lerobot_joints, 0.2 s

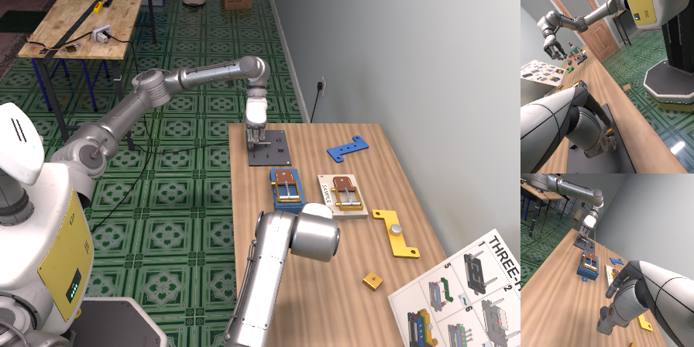R joints 88 46 -57 100 98 -58 1, 652 35 136, 5 16 -98, 29 94 17, 8, tips 17 33 123, 18 68 124, 7 47 80, -11 43 71. L joints 40 84 -18 86 125 -97 -68, 539 510 30, 0 -3 -100, -4 100 -3, 13, tips 15 -31 134, 16 -74 136, 7 -47 80, -11 -43 71. Torso joints 468. Base. Camera 473 -526 870, 8 72 -69, 100 -4 7
{"right_j1.pos": 87.8, "right_j2.pos": 45.7, "right_j3.pos": -56.9, "right_j4.pos": 99.8, "right_j5.pos": 98.2, "right_j6.pos": -58.4, "right_j7.pos": 1.2, "right_grip.pos": 8, "right_thumb_x.pos": 16.8, "right_thumb_y.pos": 33.3, "right_thumb_z.pos": 122.7, "right_index_x.pos": 18.3, "right_index_y.pos": 67.7, "right_index_z.pos": 123.7, "right_middle_x.pos": 7.0, "right_middle_y.pos": 47.1, "right_middle_z.pos": 80.1, "right_ring_x.pos": -10.6, "right_ring_y.pos": 43.3, "right_ring_z.pos": 71.0, "left_j1.pos": 40.1, "left_j2.pos": 83.6, "left_j3.pos": -18.3, "left_j4.pos": 86.1, "left_j5.pos": 125.1, "left_j6.pos": -97.3, "left_j7.pos": -68.0, "left_grip.pos": 12, "left_thumb_x.pos": 15.4, "left_thumb_y.pos": -31.4, "left_thumb_z.pos": 133.9, "left_index_x.pos": 16.4, "left_index_y.pos": -73.7, "left_index_z.pos": 136.3, "left_middle_x.pos": 6.8, "left_middle_y.pos": -47.2, "left_middle_z.pos": 80.3, "left_ring_x.pos": -10.7, "left_ring_y.pos": -43.2, "left_ring_z.pos": 71.0, "t1.pos": 467.5, "forward.pos": 0.0, "left.pos": 0.0, "turn_left.pos": 0.0}

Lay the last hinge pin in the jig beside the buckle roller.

{"right_j1.pos": 87.8, "right_j2.pos": 45.7, "right_j3.pos": -56.9, "right_j4.pos": 99.8, "right_j5.pos": 98.1, "right_j6.pos": -58.4, "right_j7.pos": 1.2, "right_grip.pos": 8, "right_thumb_x.pos": 16.8, "right_thumb_y.pos": 33.9, "right_thumb_z.pos": 122.7, "right_index_x.pos": 18.4, "right_index_y.pos": 67.2, "right_index_z.pos": 123.3, "right_middle_x.pos": 7.0, "right_middle_y.pos": 47.2, "right_middle_z.pos": 80.3, "right_ring_x.pos": -10.6, "right_ring_y.pos": 43.9, "right_ring_z.pos": 70.3, "left_j1.pos": 40.1, "left_j2.pos": 83.5, "left_j3.pos": -18.3, "left_j4.pos": 86.1, "left_j5.pos": 125.1, "left_j6.pos": -97.3, "left_j7.pos": -68.0, "left_grip.pos": 10, "left_thumb_x.pos": 15.4, "left_thumb_y.pos": -33.4, "left_thumb_z.pos": 133.9, "left_index_x.pos": 16.4, "left_index_y.pos": -70.7, "left_index_z.pos": 136.3, "left_middle_x.pos": 6.8, "left_middle_y.pos": -47.3, "left_middle_z.pos": 80.5, "left_ring_x.pos": -10.7, "left_ring_y.pos": -43.2, "left_ring_z.pos": 71.1, "t1.pos": 467.6, "forward.pos": 0.1, "left.pos": 0.0, "turn_left.pos": 0.0}
